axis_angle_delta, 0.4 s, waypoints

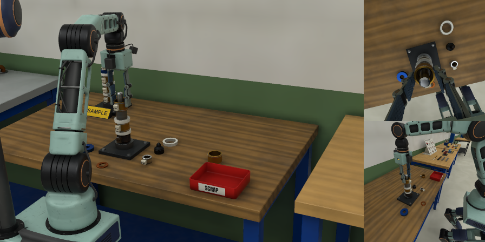R 549 162 198, 0 0 -100, -2 -100 0, 49. Base. Camera -904 -821 818, 82 42 -38, 44 -90 -4

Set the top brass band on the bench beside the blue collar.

position: -1.3 1.1 7.4; rotation: -0.17 -0.70 0.69 0.2; gripper: 4.2
base: 0.0 0.0 0.0
